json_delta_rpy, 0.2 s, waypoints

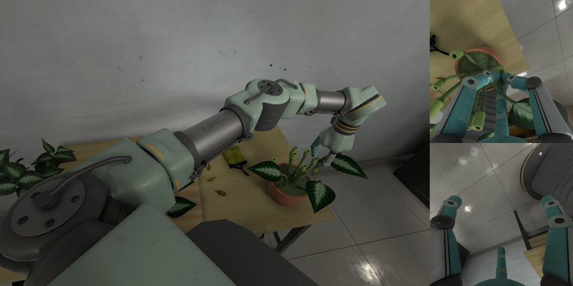R 252 -431 200, 0 0 -100, 16 99 0, 142, tips 0 -82 147, 71 41 147, -71 41 147. L 623 19 199, -2 1 -100, 75 -66 -3, 6, tips 0 10 146, 10 -5 146, -10 -5 146. Base. Head 40 46. Camera 87 49 702, 53 45 -72, 64 -77 0

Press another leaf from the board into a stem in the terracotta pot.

{"right": {"position": {"x": 0.0, "y": -0.1, "z": -0.1}, "rotation": {"roll": 0.0, "pitch": -0.1, "yaw": 0.5}}, "left": {"position": {"x": 0.0, "y": 0.0, "z": -22.0}, "rotation": {"roll": 0.7, "pitch": 0.6, "yaw": 0.0}, "grip": 0.00, "thumb": {"thumb_x": 0.0, "thumb_y": -13.1, "thumb_z": -7.0}, "index": {"index_x": -17.0, "index_y": 10.9, "index_z": -11.5}, "middle": {"middle_x": 17.0, "middle_y": 9.0, "middle_z": -10.7}}, "base": {"forward": -0.1, "left": 0.1, "turn_left": 0.0}}
